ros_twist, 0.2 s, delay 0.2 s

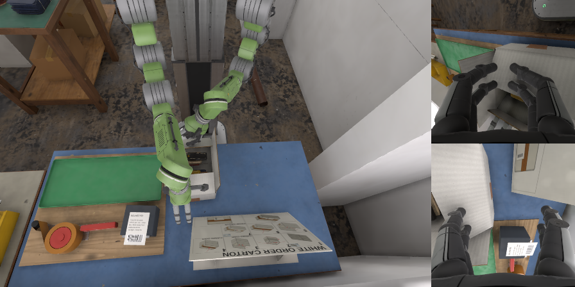R 637 -82 960, 7 0 -100, 100 2 7, 126, tips 18 -74 147, 18 74 147, -18 74 147, -18 -72 148. L 378 -77 963, 8 -50 -86, -1 87 -50, 21, tips 19 19 147, 18 -18 146, -18 -18 146, -18 17 146. Base. Camera 806 -17 1713, -47 8 -88, 8 100 5

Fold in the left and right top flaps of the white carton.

right_twist: {linear: {x: -0.021, y: -0.003, z: -0.069}, angular: {x: -0.01, y: 0.06, z: 0.01}}
right_gripper: {position: 0.126}
right_thumb: {thumb_x: 0.000, thumb_y: 0.000, thumb_z: 0.000}
right_index: {index_x: 0.000, index_y: 0.000, index_z: 0.000}
right_middle: {middle_x: 0.000, middle_y: 0.000, middle_z: 0.000}
right_ring: {ring_x: 0.000, ring_y: 0.000, ring_z: 0.000}
left_twist: {linear: {x: 0.025, y: 0.001, z: -0.062}, angular: {x: -0.01, y: 0.03, z: -0.04}}
left_gripper: {position: 0.021}
left_thumb: {thumb_x: 0.000, thumb_y: 0.000, thumb_z: 0.000}
left_index: {index_x: 0.000, index_y: 0.000, index_z: 0.000}
left_middle: {middle_x: 0.000, middle_y: 0.000, middle_z: 0.000}
left_ring: {ring_x: 0.000, ring_y: 0.007, ring_z: 0.003}
cmd_vel: {linear: {x: 0.000, y: 0.000}, angular: {z: 0.00}}
